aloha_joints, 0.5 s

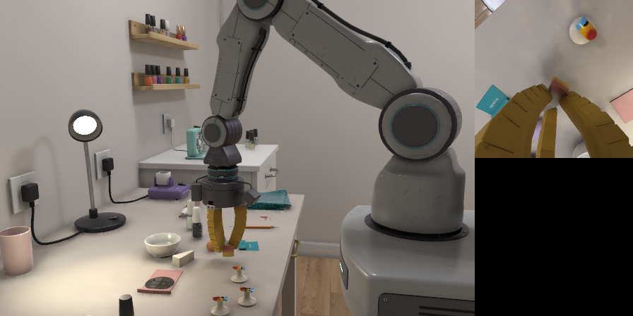R joints 19 45 119 16 0, 408 -122 35, 0 0 -100, 33 94 0, 12. Torso joints 462. Camera 190 686 370, 22 -96 -17, -97 -22 -2
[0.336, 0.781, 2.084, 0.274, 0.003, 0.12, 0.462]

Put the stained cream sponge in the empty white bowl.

[0.291, 0.807, 1.696, 0.636, 0.048, 0.10, 0.462]
